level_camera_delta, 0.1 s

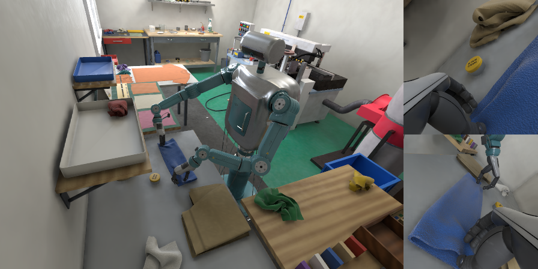R -207 833 1009, 2 100 -5, 30 -5 -95, 24, tips 15 27 124, 21 66 125, 4 67 125. L -54 834 696, -4 100 -2, 94 5 34, 28, tips 15 -24 125, 21 -66 125, 4 -67 125. Base. Camera 860, 4 59 80, 100 -7 0

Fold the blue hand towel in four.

R499497503t500500500i500500500m500500500 L495498498500500500497t500497499i500500500m500500500
